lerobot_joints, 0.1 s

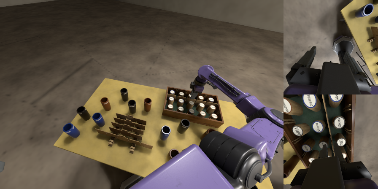R joints 145 106 34 91 -69 -107 -19, 383 -603 112, 1 0 -100, 71 -70 0, 24. L joints 171 89 28 123 -29 -133 84, 379 376 302, 0 0 -100, 0 -100 0, 94. Torso joints 768. Base. Head -29 49. Camera 119 -39 701, 58 -32 -75, -48 -87 0
{"right_j1.pos": 145.3, "right_j2.pos": 105.9, "right_j3.pos": 33.8, "right_j4.pos": 91.1, "right_j5.pos": -69.0, "right_j6.pos": -106.7, "right_j7.pos": -19.2, "right_grip.pos": 25, "left_j1.pos": 170.6, "left_j2.pos": 89.1, "left_j3.pos": 28.2, "left_j4.pos": 122.9, "left_j5.pos": -29.3, "left_j6.pos": -133.4, "left_j7.pos": 84.0, "left_grip.pos": 100, "t1.pos": 767.8, "forward.pos": 0.0, "left.pos": 0.0, "turn_left.pos": 0.0, "pan.pos": -29.0, "tilt.pos": 48.7}

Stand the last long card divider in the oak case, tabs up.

{"right_j1.pos": 141.0, "right_j2.pos": 107.1, "right_j3.pos": 40.8, "right_j4.pos": 103.3, "right_j5.pos": -65.0, "right_j6.pos": -114.2, "right_j7.pos": -5.9, "right_grip.pos": 25, "left_j1.pos": 170.6, "left_j2.pos": 89.1, "left_j3.pos": 28.2, "left_j4.pos": 122.8, "left_j5.pos": -29.3, "left_j6.pos": -133.4, "left_j7.pos": 84.0, "left_grip.pos": 100, "t1.pos": 767.7, "forward.pos": 0.3, "left.pos": 0.0, "turn_left.pos": 0.0, "pan.pos": -28.9, "tilt.pos": 48.7}
